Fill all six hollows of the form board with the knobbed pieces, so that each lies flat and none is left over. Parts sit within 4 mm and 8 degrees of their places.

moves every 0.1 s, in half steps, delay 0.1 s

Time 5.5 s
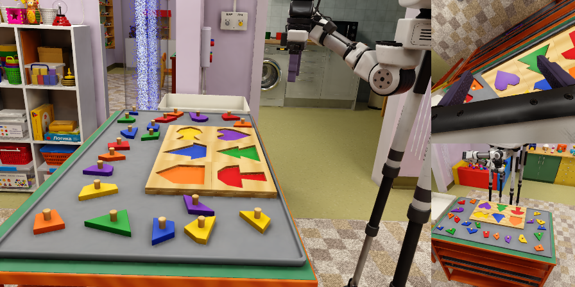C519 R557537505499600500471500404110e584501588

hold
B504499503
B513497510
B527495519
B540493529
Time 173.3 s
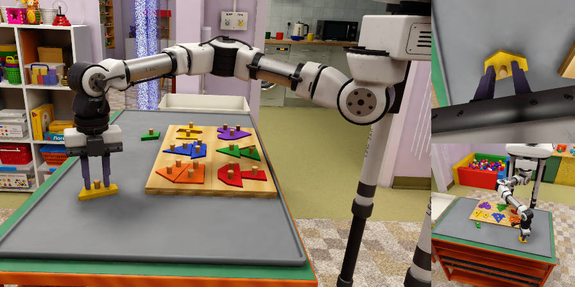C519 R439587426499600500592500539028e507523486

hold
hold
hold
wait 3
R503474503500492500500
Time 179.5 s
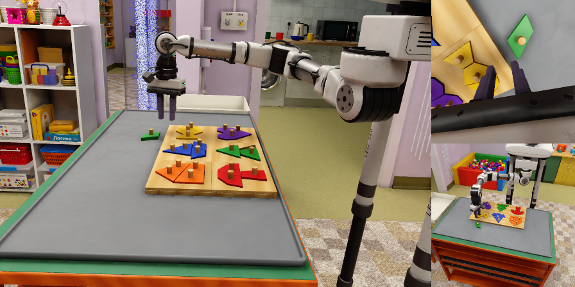C519 R461576524500600500405500530027e551528528

R455514501
R474510502500498500500
R490506501
hold
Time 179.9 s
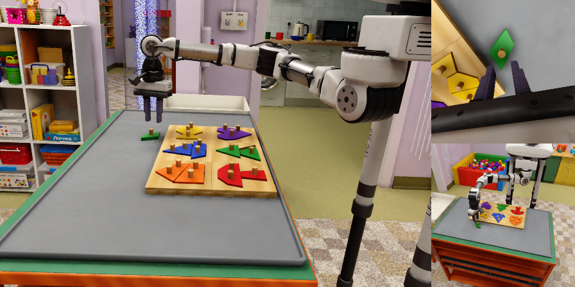C519 R454578524500600500404500528027e545529525

hold
hold
R496516484
R491534470
R491544476
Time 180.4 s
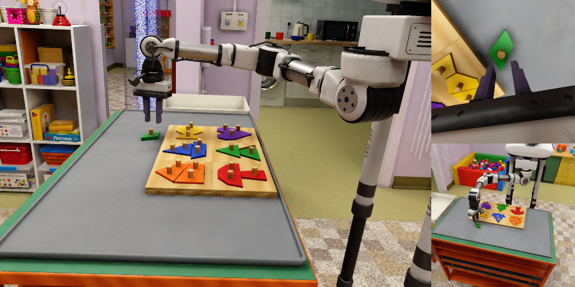C519 R454580522500600500404500528027e544531525

R496538490
R500524497
hold
hold
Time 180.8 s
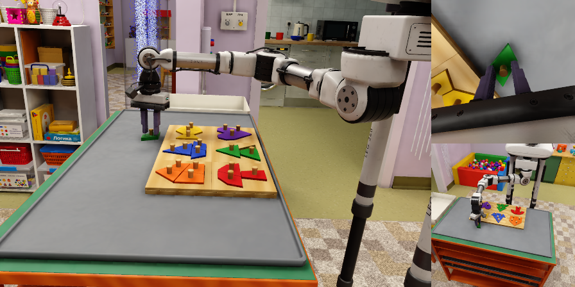C519 R453587520500600500404500528027e543533525

R501498501500500500472
hold
hold
hold
hold
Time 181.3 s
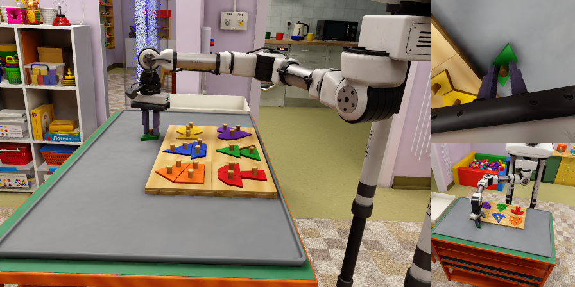C519 R453587520500600500404500528014e543533525

hold
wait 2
R503472500
R511446498
R539436486
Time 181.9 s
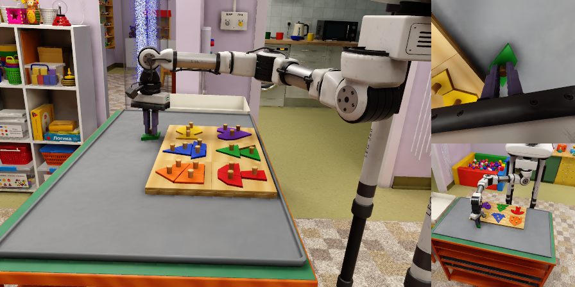C519 R453583520500600500404500528013e544530525

R569446474e560480526
R592462467
R605476463
R609486462
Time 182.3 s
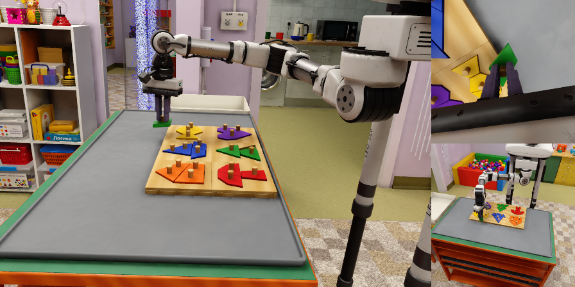C519 R468573515499600501404499528013e560527531

R609492462499502499500
R608496460
R608498460
R608500460
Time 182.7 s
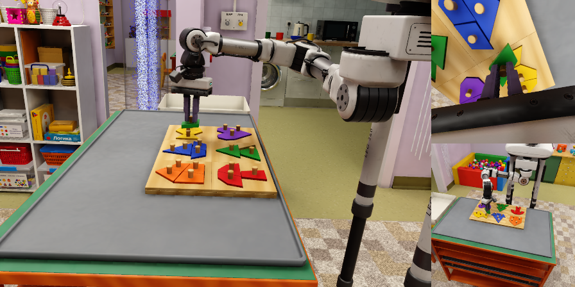C519 R491572507499600501404499529013e578526535

R608502460
R608506460e588516501
R608510460
R601520464
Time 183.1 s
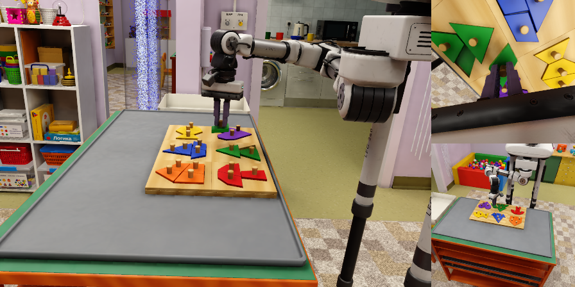C519 R513573498499600501404499529013e597528535

R585528471
R553534481
R523534490
R506522497
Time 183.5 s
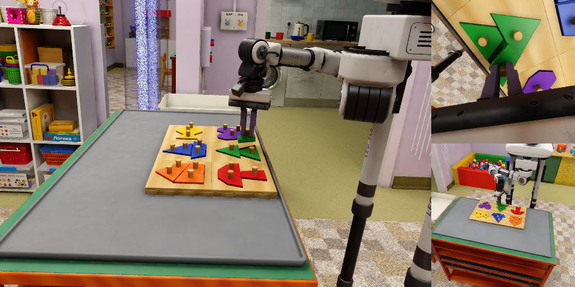C519 R528579493500600501404500529013e608533533

hold
hold
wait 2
R500502500
R500506500
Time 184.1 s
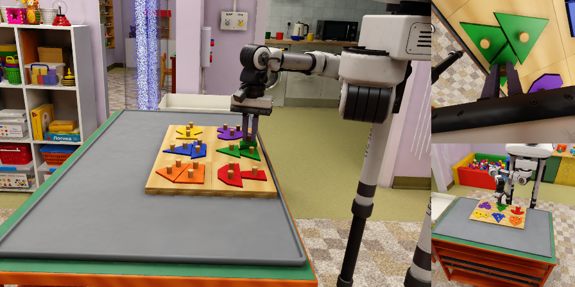C519 R528581493500600501404500529013e608533533

R500508500
R499508499
R500510497
R500512497
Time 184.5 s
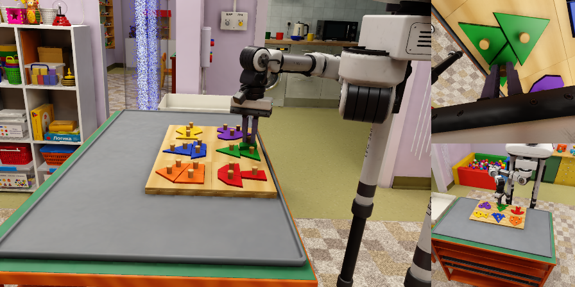C519 R528582493500600501404500529013e608534533

R500510500
R500510500
R500510500
R500506500
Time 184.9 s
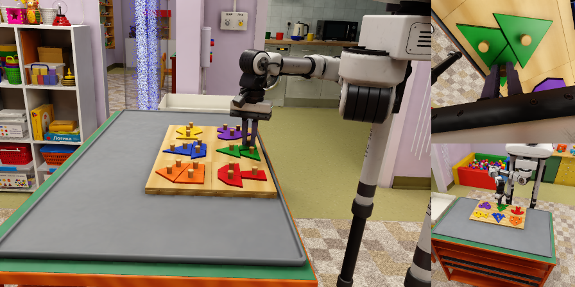C519 R528585493500600501404500529013e608535533

hold
hold
R500500500500502500515
hold
hold
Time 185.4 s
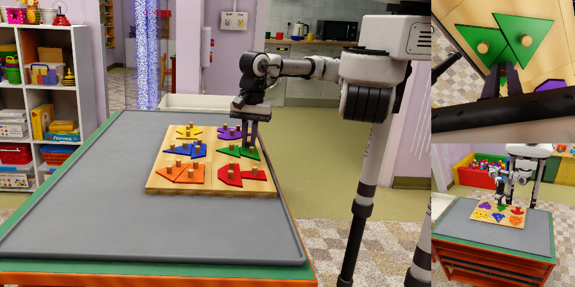C519 R528585493500600501405500530013e608535533

hold
hold
hold
R500488500
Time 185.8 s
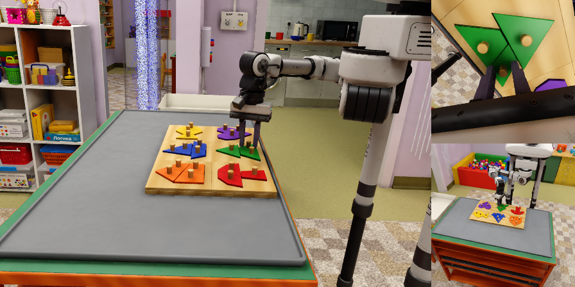C519 R528585493500600501405500530028e608535533

R500468500
R500446500
R500426500
R501416499e499440493
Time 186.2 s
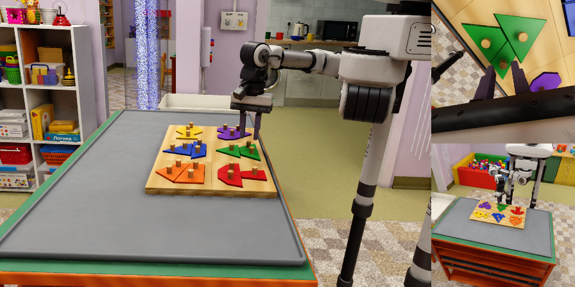C519 R528575493500600501405500530028e608530533

R504416499e509422486
R504428499e508432485
R501444499
R500466500
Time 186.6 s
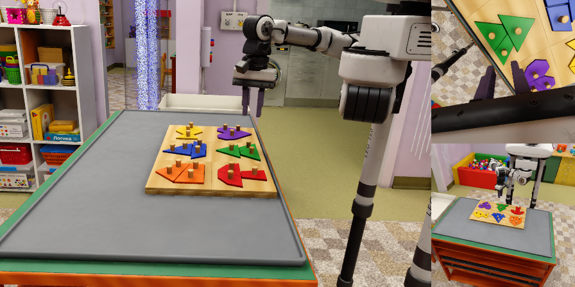C519 R528560492500600501405500530028e609518531

R500486500
hold
hold
hold
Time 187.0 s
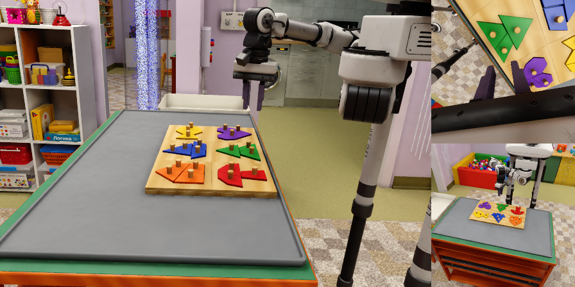C519 R528557492500600501404500530028e609516530

hold
hold
hold
hold
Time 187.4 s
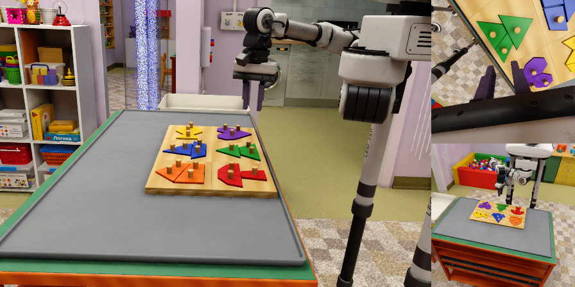C519 R528557492500600501405500530028e609516530

hold
hold
hold
hold
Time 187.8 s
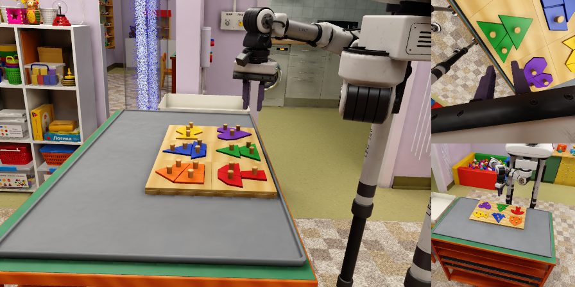C519 R528557492500600501405500530028e609516530

done
